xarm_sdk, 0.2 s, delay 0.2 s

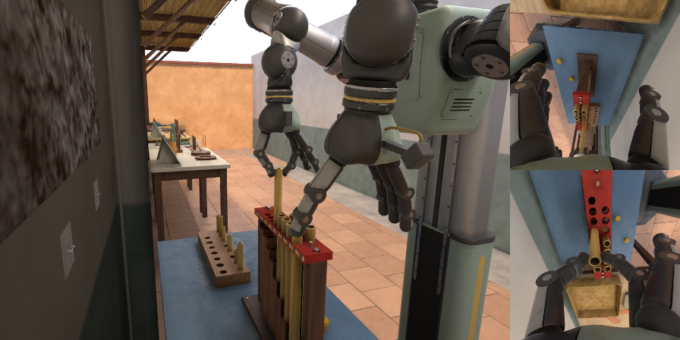R 447 32 420, -1 0 -100, -100 1 1, 14, tips 0 -17 145, 23 84 143, 0 15 146, -23 88 141. L 476 356 415, -1 -17 -99, 100 -1 -1, 126, tips 0 76 145, 23 -74 147, 0 -74 147, -23 -74 147. Base. Camera 728 721 567, -30 -93 -20, -95 31 0
right.set_servo_cartesian([447.1, 32.0, 419.7, 179.5, 0.2, -90.6])
right.set_gripper_position(95)
right.move_thumb(0.0, -17.0, 144.9)
right.move_index(23.0, 83.7, 142.6)
right.move_middle(0.0, 14.9, 146.1)
right.move_ring(-23.0, 87.8, 140.6)
left.set_servo_cartesian([475.6, 356.1, 415.3, -179.3, 9.7, 89.7])
left.set_gripper_position(850)
left.move_thumb(0.0, 75.7, 144.9)
left.move_index(23.0, -74.1, 146.5)
left.move_middle(0.0, -74.1, 146.5)
left.move_ring(-23.0, -74.1, 146.5)
base.move(0.0, 0.0, 0.0)

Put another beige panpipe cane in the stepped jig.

right.set_servo_cartesian([446.5, 32.6, 387.7, 179.6, 0.2, -90.5])
right.set_gripper_position(0)
right.move_thumb(0.0, -12.5, 143.5)
right.move_index(23.0, 83.4, 142.8)
right.move_middle(0.0, 8.0, 143.8)
right.move_ring(-23.0, 87.5, 140.8)
left.set_servo_cartesian([475.5, 355.8, 415.5, -179.3, 9.6, 89.7])
base.move(0.0, -0.1, 0.0)
